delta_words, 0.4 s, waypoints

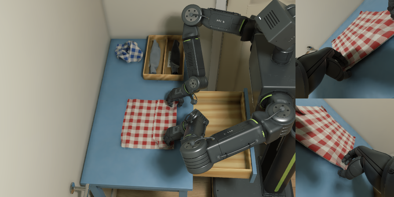R 28 1357 983, -4 100 0, -98 -4 19, 24, tips 13 21 104, 18 58 105, 4 58 105, -11 59 102, -23 60 92. L 12 1357 793, -3 100 0, 100 3 -8, 23, tips 13 -22 104, 18 -58 105, 3 -57 105, -11 -58 102, -23 -59 92. Base. Camera 2154, -6 79 60, 100 8 0

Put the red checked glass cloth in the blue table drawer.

R right 1 up 8 open 6t500496500i500502500m500503500r500503500l500503500 L right 1 up 9 open 7t500504500i500497500m500496500r500498500l500496500 B500500500
